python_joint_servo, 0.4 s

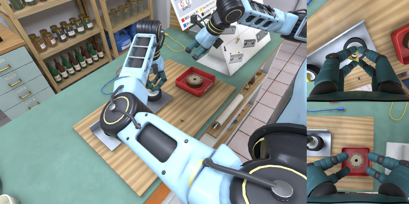R joints 43 57 -37 131 54 -96 142, 469 -225 150, 47 1 -88, 3 -100 0, 34, tips 19 -25 109, 19 25 110, -19 25 109, -19 -25 109. L joints 73 1 -69 67 -116 99 -60, 522 -36 91, 4 -2 -100, -50 -87 0, 1, tips 19 7 131, 19 -10 131, -19 -5 130, -19 7 130. Torso joints 630. Base. Camera 122 336 562, 52 -46 -72, -73 -68 -8
right.servo_j([0.745, 1.002, -0.652, 2.292, 0.940, -1.684, 2.486])
right.gripper.move(0.034)
right.move_thumb(0.019, -0.025, 0.109)
right.move_index(0.019, 0.025, 0.110)
right.move_middle(-0.019, 0.025, 0.109)
right.move_ring(-0.019, -0.025, 0.109)
left.servo_j([1.266, 0.024, -1.201, 1.163, -2.030, 1.721, -1.055])
left.gripper.move(0.001)
left.move_thumb(0.019, 0.007, 0.131)
left.move_index(0.019, -0.010, 0.131)
left.move_middle(-0.019, -0.005, 0.130)
left.move_ring(-0.019, 0.007, 0.130)
torso.move(0.630)
base.move(0.000, 0.000, 0.000)

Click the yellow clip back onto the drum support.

right.move_middle(-0.019, 0.026, 0.110)
right.move_ring(-0.019, -0.026, 0.110)
left.servo_j([1.255, 0.023, -1.210, 1.161, -2.036, 1.708, -1.054])
left.gripper.move(0.000)
left.move_thumb(0.019, -0.003, 0.126)
left.move_index(0.019, 0.009, 0.121)
left.move_middle(-0.019, 0.007, 0.124)
left.move_ring(-0.019, -0.010, 0.121)
